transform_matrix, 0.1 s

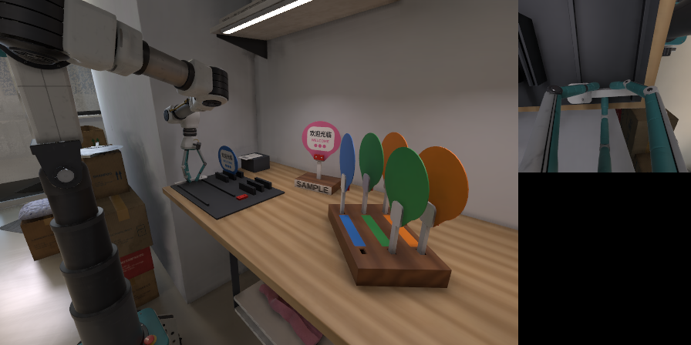R 443 222 845, -8 1 -100, -86 51 8, 24, tips 0 -18 199, 16 9 199, -16 9 200. Base. Camera 5 -786 1209, 61 73 -31, 76 -65 -4
matrix: -0.511 -0.855 -0.085 0.443 -0.859 0.512 0.008 0.222 0.037 0.077 -0.996 0.845; gripper: 0.024; thumb: 0.000 -0.018 0.199; index: 0.016 0.009 0.199; middle: -0.016 0.009 0.200
base: 0.000 0.000 0.000

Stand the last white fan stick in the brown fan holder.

matrix: -0.511 -0.856 -0.085 0.443 -0.859 0.512 0.008 0.222 0.037 0.077 -0.996 0.845; gripper: 0.007; thumb: 0.000 -0.011 0.197; index: 0.006 0.004 0.196; middle: -0.005 0.003 0.196
